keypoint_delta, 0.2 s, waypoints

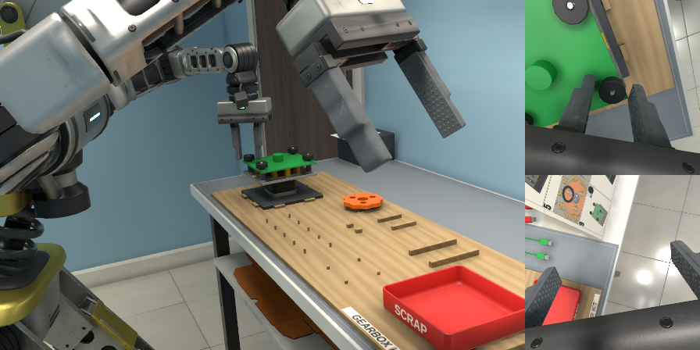R 108 90 403, 41 83 -38, -68 0 -73, 110. L -53 271 1156, 0 100 0, -97 0 24, 34. Base. Camera 378, -2 27 96, 100 8 0

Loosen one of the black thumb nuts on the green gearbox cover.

R500500500500499501501499500 L500500500514500525487500475
